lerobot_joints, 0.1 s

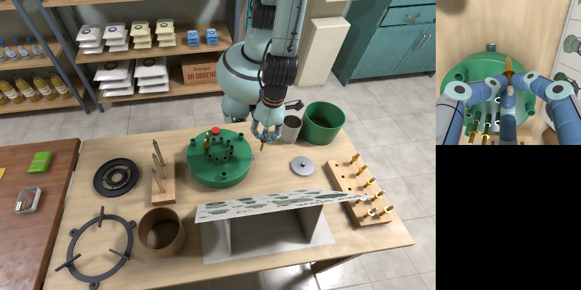R joints 36 23 124 6 30 8, 322 -239 188, 1 0 -100, 65 -76 0, 4, tips 0 -9 146, 10 6 146, -8 4 146. Torso joints 317. Base. Camera 654 -610 766, -52 30 -80, 52 86 -1
{"j1.pos": 36.4, "j2.pos": 23.5, "j3.pos": 123.5, "j4.pos": 6.1, "j5.pos": 29.5, "j6.pos": 7.6, "grip.pos": 3, "thumb_x.pos": 0.0, "thumb_y.pos": -8.8, "thumb_z.pos": 145.7, "index_x.pos": 10.2, "index_y.pos": 5.6, "index_z.pos": 146.0, "middle_x.pos": -8.1, "middle_y.pos": 4.0, "middle_z.pos": 146.1, "t1.pos": 317.0, "forward.pos": 0.0, "left.pos": 0.0, "turn_left.pos": 0.0}

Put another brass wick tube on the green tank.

{"j1.pos": 43.3, "j2.pos": 22.0, "j3.pos": 125.4, "j4.pos": 6.0, "j5.pos": 29.4, "j6.pos": 5.3, "grip.pos": 2, "thumb_x.pos": 0.0, "thumb_y.pos": 5.8, "thumb_z.pos": 137.1, "index_x.pos": -9.7, "index_y.pos": -5.6, "index_z.pos": 132.1, "middle_x.pos": 11.8, "middle_y.pos": -6.0, "middle_z.pos": 133.0, "t1.pos": 317.0, "forward.pos": -0.3, "left.pos": -0.1, "turn_left.pos": 0.0}
